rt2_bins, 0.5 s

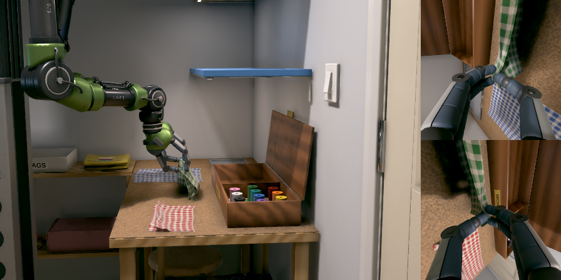R 426 8 102, 69 0 -72, 72 1 69, 0, tips 0 -12 143, 12 -2 145, -12 -1 144. L 424 197 102, 69 0 -72, -72 -1 -69, 0, tips 0 13 143, 12 1 145, -12 1 144. Base. Camera 383 -1587 410, 7 99 -14, 100 -8 -1

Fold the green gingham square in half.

0 99 128 114 129 149 128 255 128 128 128 128 128 128 128 128 128 100 128 114 128 148 128 255 128 128 128 128 128 128 128 128 128 128 128 128
